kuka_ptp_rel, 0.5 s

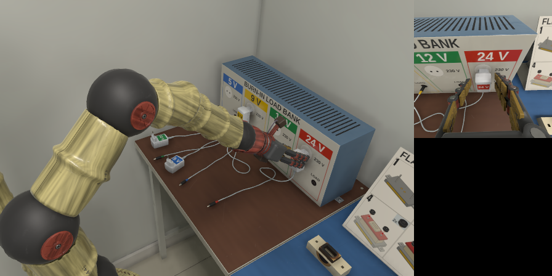R joints -6 -8 49 92 -116 14 -55, 736 10 179, 80 -14 -58, -16 -99 2, 61. Torso joints 149. Base. Camera -22 -417 883, 53 59 -62, 75 -66 1

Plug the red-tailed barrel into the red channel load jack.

PTP_REL {A1 -10.84, A2 5.00, A3 -21.62, A4 21.18, A5 30.23, A6 10.67, A7 -24.59}
GRIP(28.0)
